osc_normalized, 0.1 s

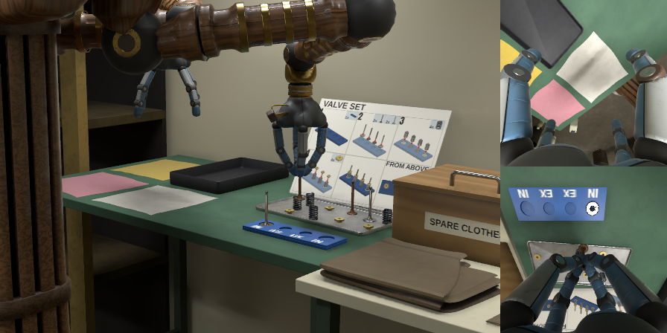R 601 -255 979, 0 0 -100, 71 70 0, 2, tips 0 -10 179, 10 0 179, 0 11 179, -12 0 179. L 586 199 1094, 0 0 -100, 0 -100 0, 195, tips 0 110 179, 110 0 179, 0 -110 179, -110 0 179. Base. Camera -951 -1441 1377, 74 64 -20, 66 -75 0

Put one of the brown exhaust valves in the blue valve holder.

[-0.109, -0.039, 0.000, 0.000, 0.000, 0.000, 1.00, 0.000, 0.000, 0.000, 0.000, 0.000, 0.000, 0.000, 0.000, 0.000, 0.000, 0.000, 0.000, 0.000, 0.000, 0.000, 0.000, 0.000, 0.000, -1.00, 0.000, 0.000, 0.000, 0.000, 0.000, 0.000, 0.000, 0.000, 0.000, 0.000, 0.000, 0.000, 0.000, 0.000, 0.000]
